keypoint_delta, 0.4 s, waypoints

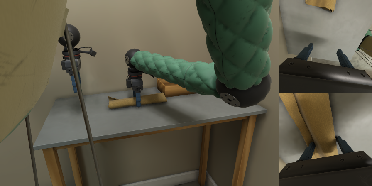R -31 386 861, 0 100 0, 19 0 -98, 74. L -281 268 782, 0 100 0, 19 0 -98, 79. Base. Camera 400, -2 37 93, 100 5 0

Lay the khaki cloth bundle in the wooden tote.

R500501500500499495498499504 L500500500 B500500500
